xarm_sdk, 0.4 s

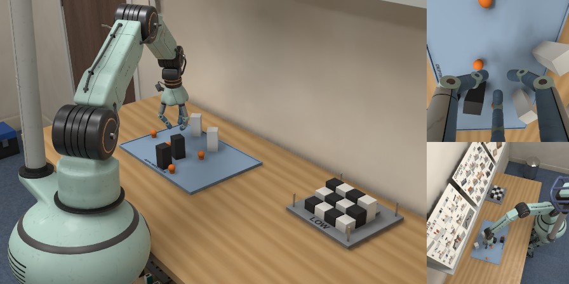R 497 405 95, 6 3 -100, 90 -43 4, 35, tips 0 -26 147, 22 13 146, -22 13 146. Base. Camera -468 -1102 897, 54 72 -44, 79 -61 -3
arm.set_servo_cartesian([497.3, 404.8, 95.1, 177.9, -3.0, 64.3])
arm.set_gripper_position(209)
arm.move_thumb(0.0, -25.6, 146.6)
arm.move_index(22.0, 12.7, 146.4)
arm.move_middle(-22.1, 12.7, 146.2)
base.move(0.0, 0.0, 0.0)

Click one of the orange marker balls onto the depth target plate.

arm.set_servo_cartesian([475.1, 500.6, 77.6, 176.9, -2.9, 74.2])
arm.set_gripper_position(210)
arm.move_thumb(0.0, -25.8, 146.7)
arm.move_index(21.9, 13.3, 146.6)
arm.move_middle(-22.3, 12.9, 146.3)
